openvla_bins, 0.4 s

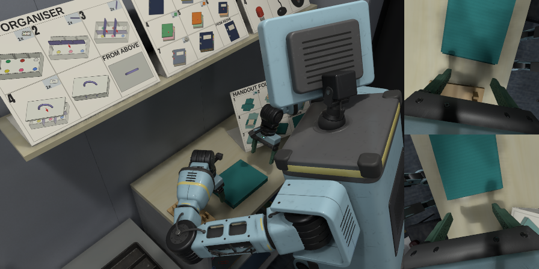R 265 93 1403, -8 84 53, -67 -44 60, 90. L 46 229 1264, 21 67 71, 66 44 -61, 90. Base. Camera 1063, -6 -77 -63

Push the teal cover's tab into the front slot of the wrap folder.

142 103 99 132 131 124 209 130 111 92 123 124 133 208 128 128 128
